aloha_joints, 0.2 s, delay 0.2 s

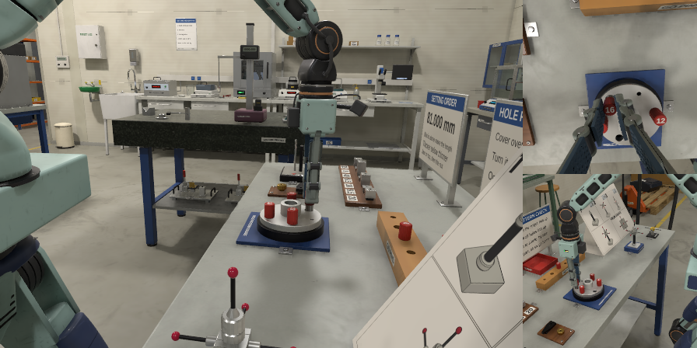R joints -33 38 -10 94 8 48 15, 509 235 79, 0 0 -100, 9 -100 0, 18. Torso joints 388. Base. Camera 440 -459 301, -4 96 -26, 100 5 2
[-0.581, 0.668, -0.175, 1.638, 0.147, 0.843, 0.254, 0.13, 0.388, 0.000, 0.000, 0.000]

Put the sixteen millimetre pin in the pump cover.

[-0.578, 0.684, -0.171, 1.642, 0.150, 0.821, 0.252, 0.00, 0.389, 0.000, 0.000, 0.000]
